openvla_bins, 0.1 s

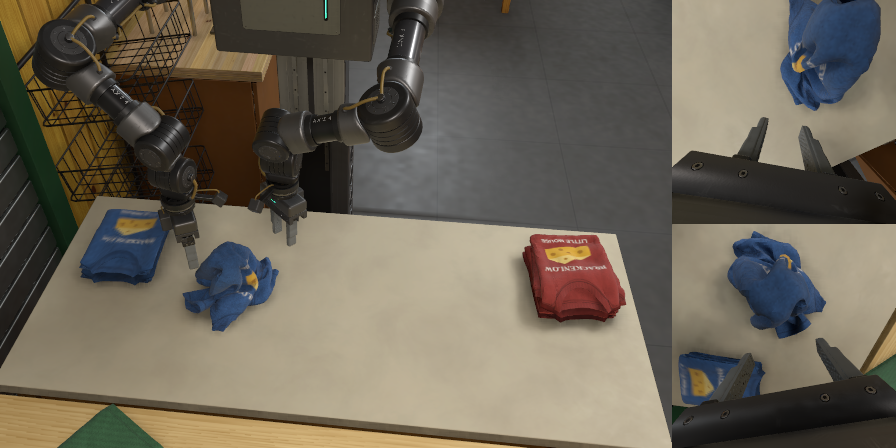R -319 53 1450, 1 74 67, 35 63 -69, 86. L -117 22 1506, -2 76 65, -63 -51 58, 43. Base. Camera 1205, 0 -72 -69

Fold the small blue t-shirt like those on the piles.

127 134 129 129 121 122 204 124 130 131 130 118 119 101 128 128 128
